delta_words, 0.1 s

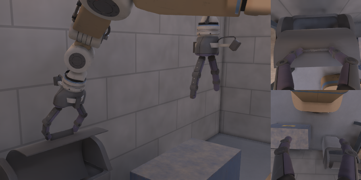R 198 126 746, 0 100 0, -64 0 -77, 126, tips 0 -74 146, 0 74 147. L -207 243 734, -30 91 28, 68 0 74, 70, tips 0 43 146, 0 -43 147. Camera 799, 0 17 99, 100 0 0

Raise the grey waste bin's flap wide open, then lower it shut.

R right 0 tipaway 0 L right 1 down 2 near 1 tipaway 0 close 15t500490499i500515498
